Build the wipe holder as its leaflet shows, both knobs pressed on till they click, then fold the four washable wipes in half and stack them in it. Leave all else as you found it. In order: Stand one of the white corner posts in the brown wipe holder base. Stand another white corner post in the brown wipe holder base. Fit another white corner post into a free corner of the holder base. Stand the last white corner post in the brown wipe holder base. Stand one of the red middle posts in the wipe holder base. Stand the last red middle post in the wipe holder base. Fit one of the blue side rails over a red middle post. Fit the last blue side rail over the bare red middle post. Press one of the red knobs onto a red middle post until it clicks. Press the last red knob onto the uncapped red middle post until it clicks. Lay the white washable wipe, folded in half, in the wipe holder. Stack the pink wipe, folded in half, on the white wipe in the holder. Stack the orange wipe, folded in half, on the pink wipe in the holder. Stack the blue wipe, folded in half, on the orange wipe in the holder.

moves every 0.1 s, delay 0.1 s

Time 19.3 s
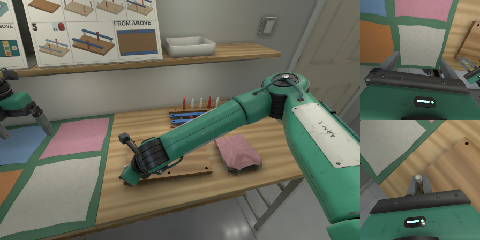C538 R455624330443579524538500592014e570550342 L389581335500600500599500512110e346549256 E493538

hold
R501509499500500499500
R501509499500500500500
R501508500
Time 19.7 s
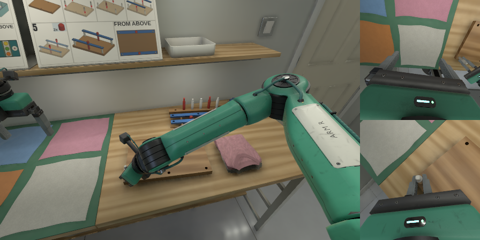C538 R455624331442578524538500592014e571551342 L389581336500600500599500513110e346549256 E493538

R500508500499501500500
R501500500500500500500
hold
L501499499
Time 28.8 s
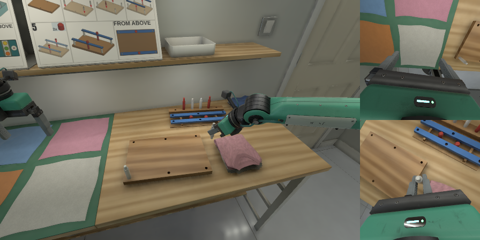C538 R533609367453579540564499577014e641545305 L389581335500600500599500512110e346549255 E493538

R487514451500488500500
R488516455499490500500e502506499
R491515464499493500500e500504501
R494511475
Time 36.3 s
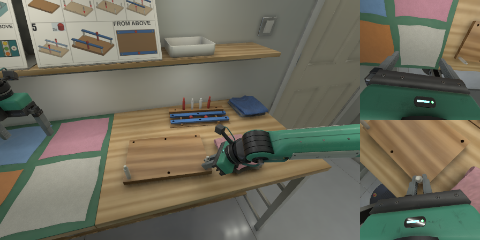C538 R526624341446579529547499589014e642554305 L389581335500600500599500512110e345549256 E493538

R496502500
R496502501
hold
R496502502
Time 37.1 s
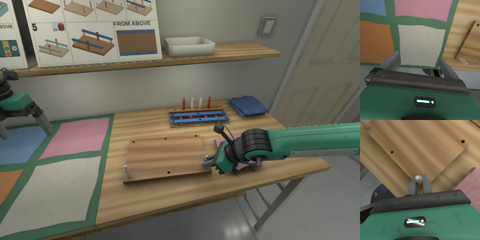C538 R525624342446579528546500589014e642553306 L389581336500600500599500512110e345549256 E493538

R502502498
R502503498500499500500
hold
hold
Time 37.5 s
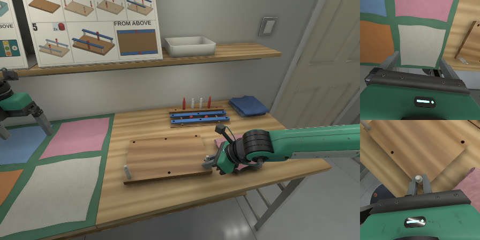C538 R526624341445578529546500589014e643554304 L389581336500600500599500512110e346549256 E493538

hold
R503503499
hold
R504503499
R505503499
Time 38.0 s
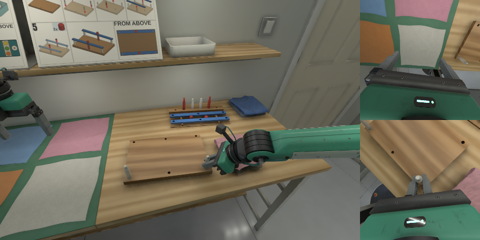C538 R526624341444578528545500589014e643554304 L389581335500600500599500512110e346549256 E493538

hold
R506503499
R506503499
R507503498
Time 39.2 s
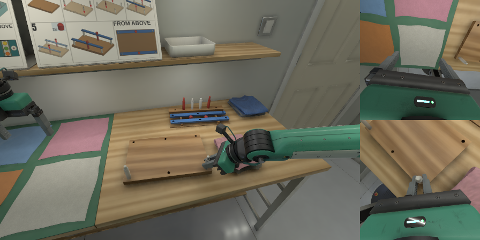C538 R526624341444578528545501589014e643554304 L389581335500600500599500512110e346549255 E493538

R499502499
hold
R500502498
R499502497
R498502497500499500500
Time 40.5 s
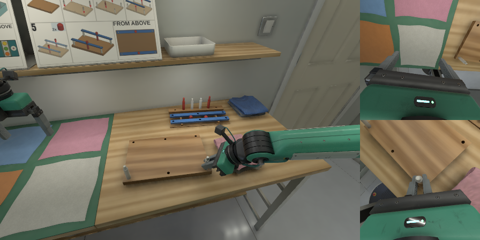C538 R525624340445578529545499589014e642554304 L389581335500600500599500512110e345549255 E493538

R501499499499501501500
R501499500
R502500501500501500500
R502501501500501500500
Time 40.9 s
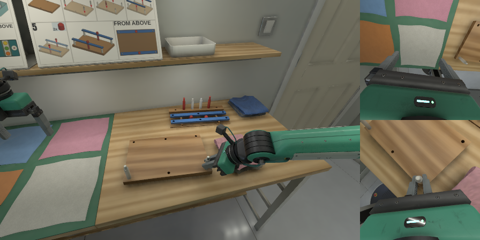C538 R526624341444578529546500589014e643555304 L389581335500600500599500512110e346549255 E493538

R501502500
R501503500
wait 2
R498503502
R497503504
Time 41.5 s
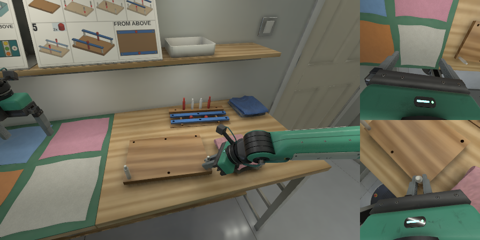C538 R526624341444578529547500589014e643555304 L389581336500600500599500512110e346549256 E493538

R498502505
R498502505
R498501505
R499500503
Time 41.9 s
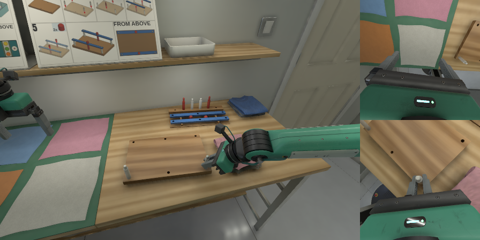C538 R525624342445578528546501589014e642554305 L389581336500600500599500512110e345549256 E493538

R500499501
R501498499
R501499498501499500500
R501501498501499500500
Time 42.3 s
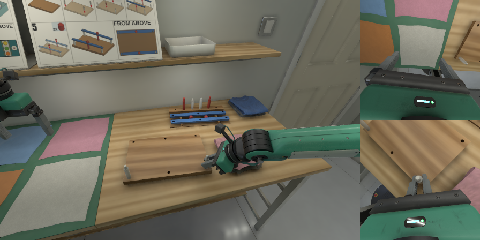C538 R526624342445578529547501588014e643555304 L389581336500600500599500512110e346549256 E493538

R501502498
R501503498
hold
hold
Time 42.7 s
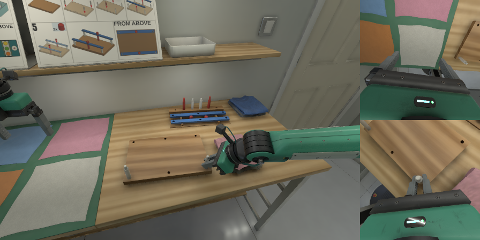C538 R526624342444578529546499589014e643555304 L389581335500600500599500512110e346549256 E493538

hold
R501503499
hold
R503503499
R503503500
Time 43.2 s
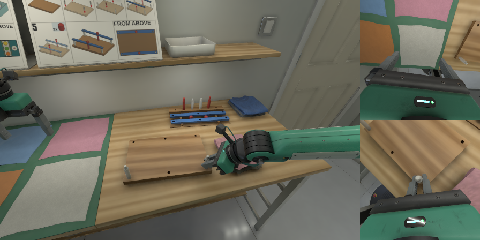C538 R526624342444578529546500589014e643555304 L389581335500600500599500512110e346549256 E493538

R503503500
R504503500
R506503500
hold
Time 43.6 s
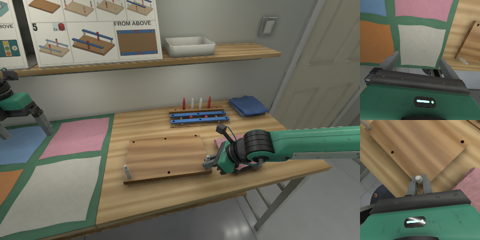C538 R526624342443577529546500589014e644555304 L389581336500600500599500512110e346549256 E493538

R507503501
R507503500
R506502500
R504501499
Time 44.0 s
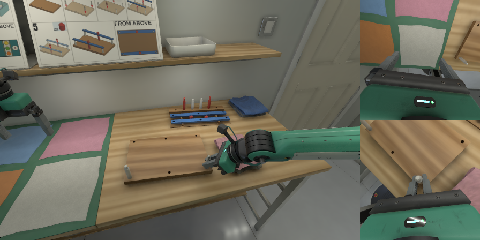C538 R527624342443577528545501589014e645555303 L389582336500600500599500512110e346549256 E493538

R502500499500500498500
R500500498
R499501498500499499500
R499502498500499499500
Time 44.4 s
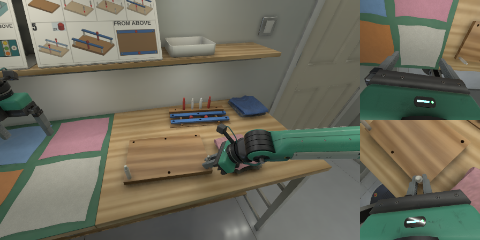C538 R526624342444578528545500589014e644555303 L389581335500600500599500512110e346549256 E493538

R499502499
hold
R499503499
R500503499
hold
R500502497
hold
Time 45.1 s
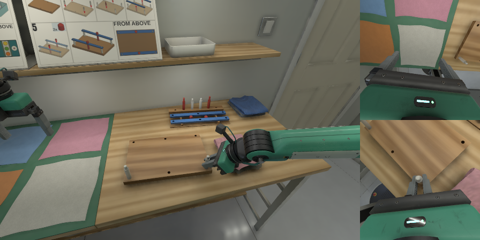C538 R526624342444578528544500590014e643555304 L389581336500600500599500512110e346549256 E493538

R501503497
R501503496
R501503495
R501503494
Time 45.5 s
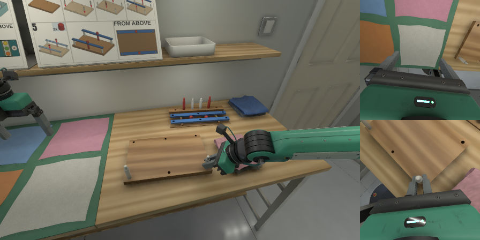C538 R526624341444577529545499589014e644555303 L389581335500600500599500512110e346549256 E493538

R501503493
R500503492
R500503492
R500502494
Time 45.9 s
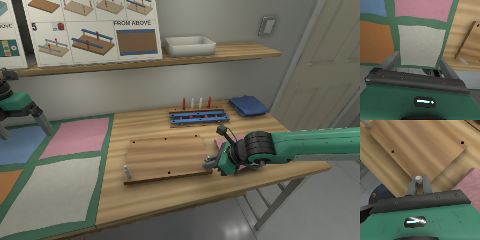C538 R526624341444577530545498589014e644556303 L389581335500600500599500512110e346549255 E493538

R500500497498501500500
R500499499
R500500500499501500500
R500501500499501500500
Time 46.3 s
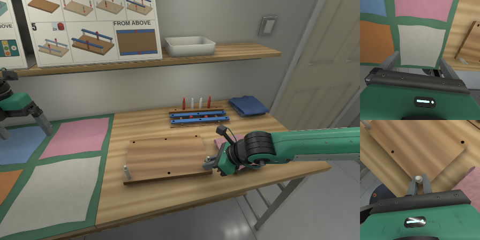C538 R526624340444578529546499589014e644555303 L389581335500600500599500512110e346549255 E493538

R500502500
R500503500
hold
hold
R501503500
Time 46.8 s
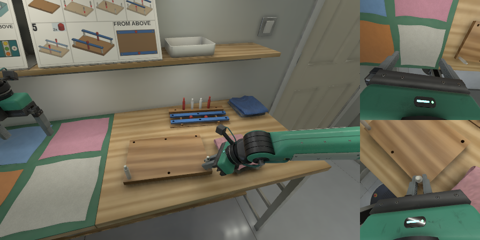C538 R526624341444578529546500589014e643556304 L389581336500600500599500512110e346549256 E493538

R500503500
R499502500
R498502500
hold
R497502500
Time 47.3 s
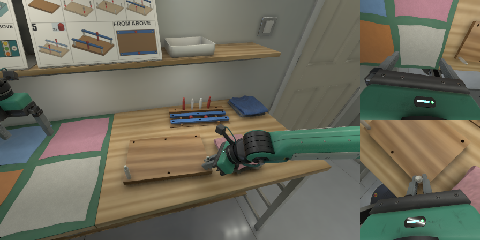C538 R526624341445578529547500589014e643555304 L389581336500600500599500512110e345549256 E493538

R496502501
R495502502
R495502503
hold
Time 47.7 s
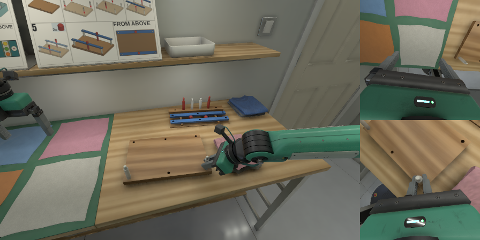C538 R525624341445579529547500589014e642555305 L389581336500600500599500512110e345549256 E493538

R498502502
R500502500
R502502499
R502502498
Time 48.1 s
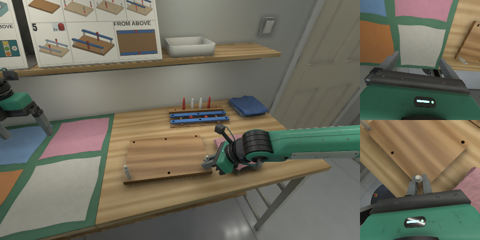C538 R525624341445578529546500589014e643555305 L389581336500600500599500512110e346549256 E493538

R502502498500499500500
hold
hold
R502503498
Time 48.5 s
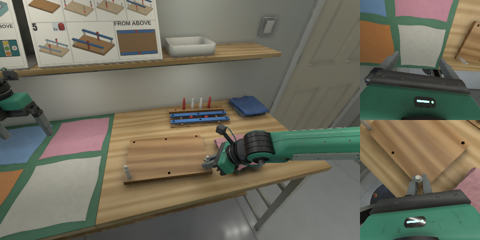C538 R526624341444577529546500589014e644556304 L389581335500600500599500512110e346549256 E493538

R502503499
R503503499
hold
R504503499499502498500
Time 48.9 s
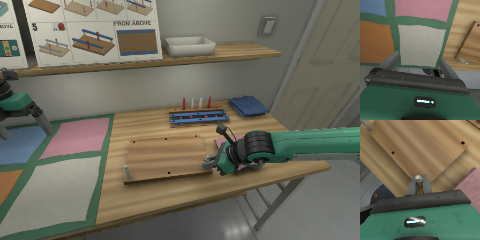C538 R526624341443577529545500589014e644556303 L389581335500600500599500512110e346549256 E493538

hold
R503503499500500498500
R503503499500498499500
hold
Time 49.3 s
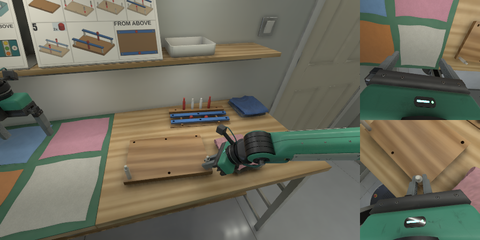C538 R526624341444577529546500589014e644556303 L389581335500600500599500512110e346549256 E493538

R504503500499499498500
hold
hold
R501500499500500500500
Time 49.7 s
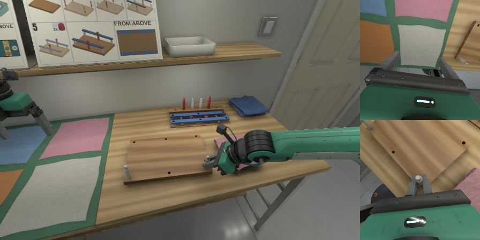C538 R526624341443577528544500590014e644556303 L389581336500600500599500512110e346549256 E493538

hold
hold
hold
R500499499500500500500
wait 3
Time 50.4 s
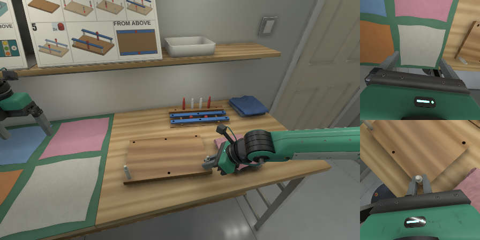C538 R526624341443577527544501590014e644556303 L389581335500600500599500512110e346549255 E493538

R500499499500500500520
hold
hold
hold
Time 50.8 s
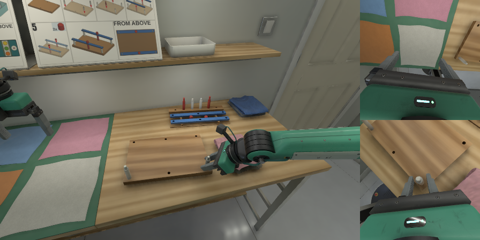C538 R526624341443577527544501590034e644556303 L389581335500600500599500512110e346549255 E493538

hold
hold
hold
hold
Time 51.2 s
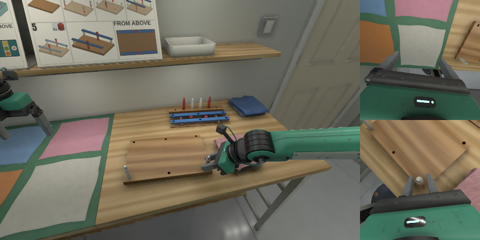C538 R526624341443577527544501590034e644556303 L389581335500600500599500512110e346549255 E493538

R501500499501501499500
R501500499501502498500
hold
hold
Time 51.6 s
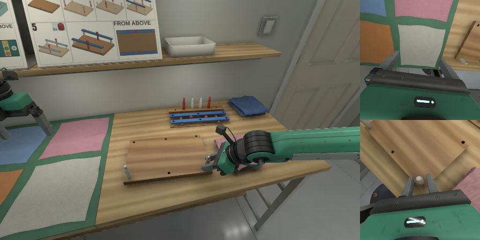C538 R526624341444578529545499589034e643556304 L389581335500600500599500512110e346549255 E493538

hold
R511495493499500500500
R522488488
R527479487499501499500
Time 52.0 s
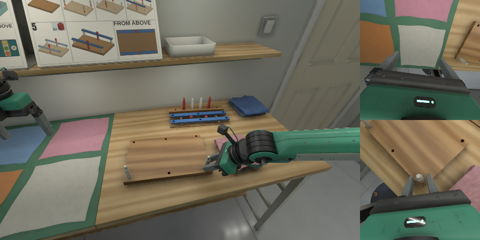C538 R529623339445578528546500589034e645555302 L389582335500600500599500512110e346549255 E493538

R523473492500503499500
R513469505500507500500
R506468519500512500500
R501473531499516500500e490484514
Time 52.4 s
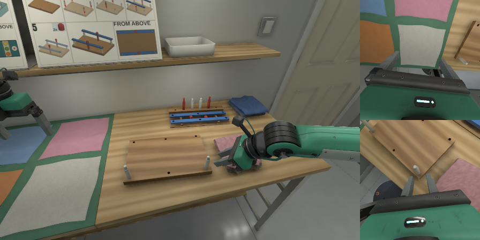C538 R536612339447579532552500586034e652554291 L389581336500600500599500512110e345549256 E493538

R498479537500519500500
R497488540500519500500
R496496540500517500500
R495501543500516500500
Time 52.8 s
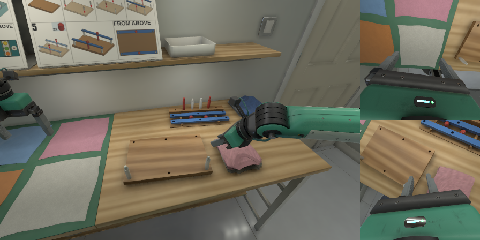C538 R535605355457579544572501569034e647548298 L389581335500600500599500512110e346549256 E493538

R494503545501516500500e473494531
R492504548501516500500
R492504549501516500500
R492506550500515500500
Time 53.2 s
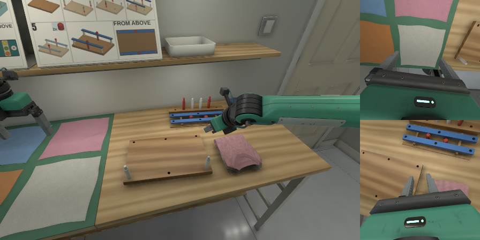C538 R532606374468579552586500551034e636546310 L389581335500600500599500512110e346549255 E493538

R492506549500514500500
R492506548501512500500e466500527
R492507547501511500500
R493508546501510500500
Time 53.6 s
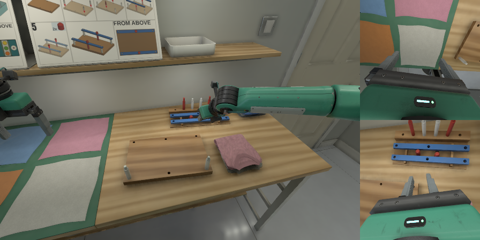C538 R529609395479579557594500534034e623546321 L389581335500600500599500512110e346549255 E493538

R493510545500509500500
R494512544500509500500
R493513544501508500500
R493515543501507500500
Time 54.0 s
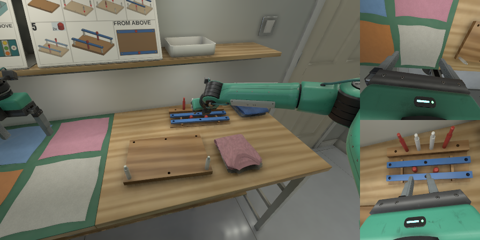C538 R525614414487580559598500521034e610549330 L389581335500600500599500512110e346549255 E493538

R494515541501506500500
R495512533501504500500
R497509523500503500500
R499504511
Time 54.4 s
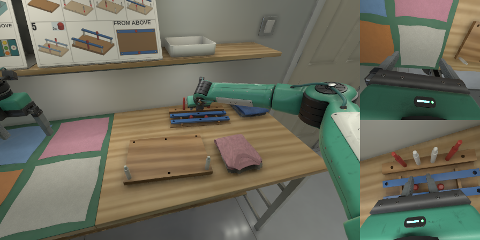C538 R522620429492579561599500513034e597554336 L389581335500600500599500512110e346549255 E493538

R501500503
hold
hold
hold
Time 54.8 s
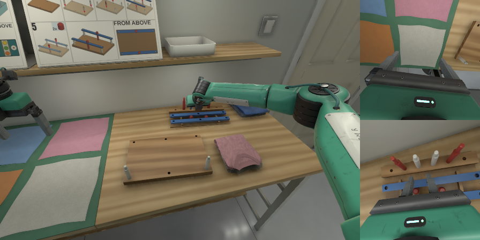C538 R522621431493579560599500512034e594555337 L389581335500600500599500512110e346549255 E493538

hold
R500501504
R500503510501500501500
R498504515
R498505519
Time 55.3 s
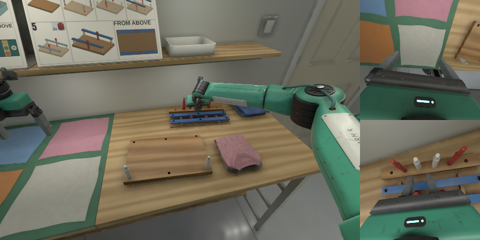C538 R522622435492579561599500512034e592556338 L389581335500600500599500512110e346549255 E493538

R497506520
R498506520
R499504516501500500500
R499502510
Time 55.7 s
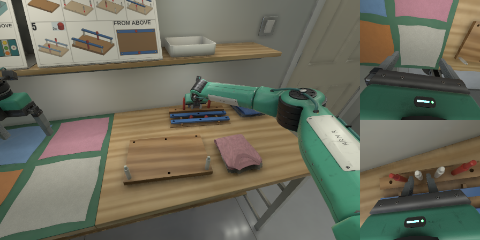C538 R520625443492579561599500512034e585560340 L389581335500600500599500512110e346549255 E493538

R500500504
R501499501
hold
R501499499500500500466
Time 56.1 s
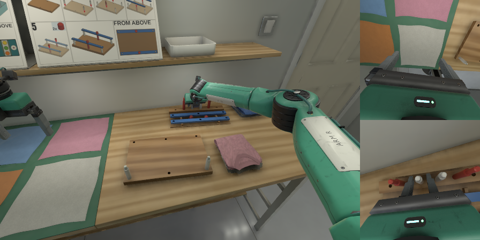C538 R520625445492578561599500513034e582561340 L389581335500600500599500512110e346549255 E493538

hold
hold
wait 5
R501498499
hold
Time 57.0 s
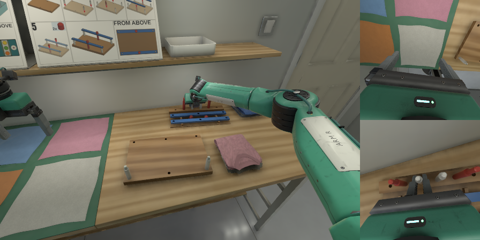C538 R520625445492579561599500513014e582561340 L389581335500600500599500512110e346549255 E493538

hold
hold
R501495498
R501490498
R502483499
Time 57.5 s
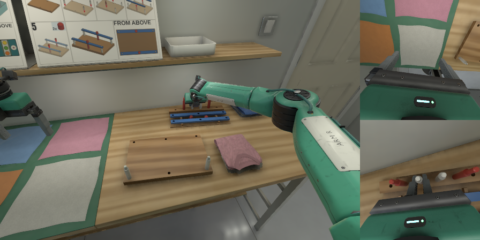C538 R520624445492579561599500513014e582561340 L389581335500600500599500512110e346549255 E493538

R502479497
R503478490
R503481480
R503486470500499500500e521484494
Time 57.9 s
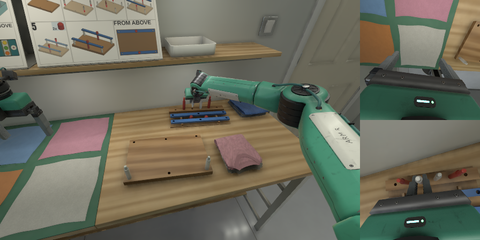C538 R521616443492578562599500512014e585557340 L389581335500600500599500512110e346549255 E493538

R500490463
R490494458500496500500
R479497457499493500500
R472499460499492500500
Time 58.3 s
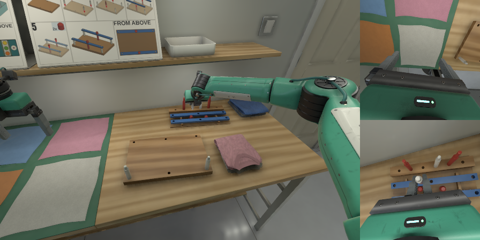C538 R518613428490578561599500517014e594550337 L389581335500600500599500512110e346549255 E493538

R469499464500492500500
R466500467500492500500
R465499470500492500500
R463499472500491500500
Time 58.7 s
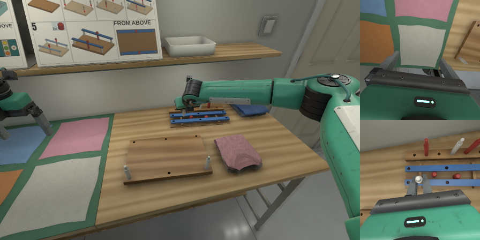C538 R505613413483578560596500527014e595548337 L389581335500600500599500512110e346549255 E493538

R461499473500490500500
R459500474499490501500
R458499475499491501500
R458499475500491500500
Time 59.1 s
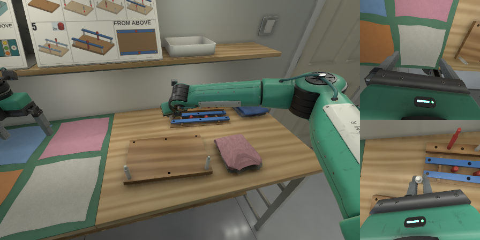C538 R488612402475579556592500540014e588548338 L389581335500600500599500512110e346549255 E493538

R457499475501491500500e471498505
R457499475500491500500
R459498475500492500500
R461499474500493500500
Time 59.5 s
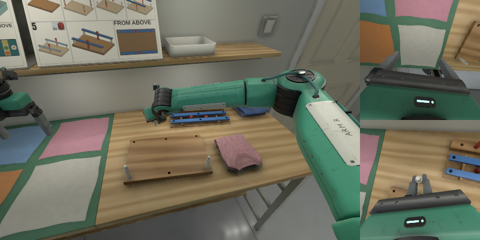C538 R470612392468579553586500551014e577547340 L389581335500600500599500512110e346549255 E493538

R463500472500493501500
R466505471500494501500
R470510471500496500500
R476512475500497500500
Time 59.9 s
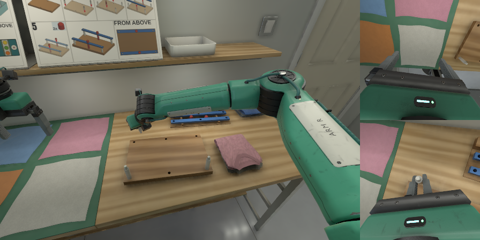C538 R455614381463579550581500559014e566548341 L389581335500600500599500512110e346549255 E493538

R484509483
R494505491
R499501496
hold
